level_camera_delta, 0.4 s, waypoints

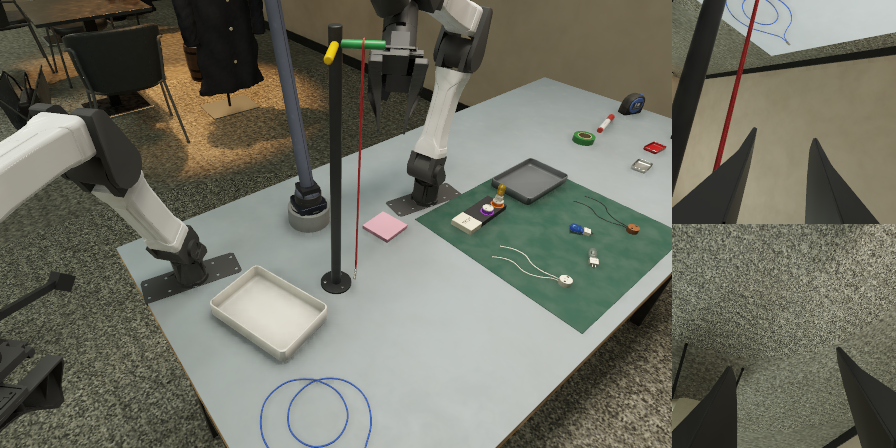R -384 513 296, 1 98 -20, 99 -4 -13, 75. L 92 338 677, -10 59 -80, 99 2 -11, 40. Camera 673, 0 63 78, 100 0 0

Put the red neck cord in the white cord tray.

R491497501499502500500 L492490498495501500501
